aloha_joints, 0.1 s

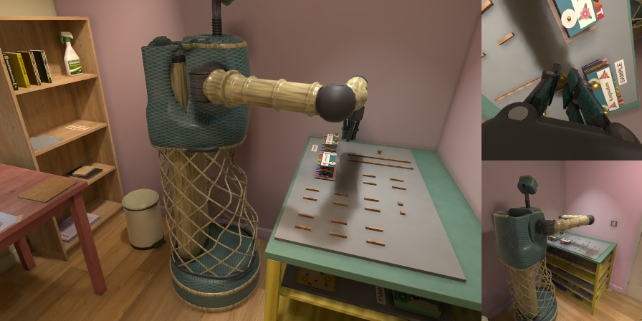R joints 92 28 85 109 -90 -85 -140, 666 31 144, 1 1 -100, -65 76 0, 16. Torso joints 710. Base. Camera 470 -1342 632, -20 88 -43, 97 23 0
[1.605, 0.494, 1.488, 1.895, -1.574, -1.488, -2.444, 0.14, 0.710, 0.000, 0.000, 0.000]

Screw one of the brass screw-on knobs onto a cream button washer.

[1.613, 0.579, 1.478, 2.006, -1.574, -1.492, -2.707, 0.08, 0.706, 0.000, 0.000, 0.000]
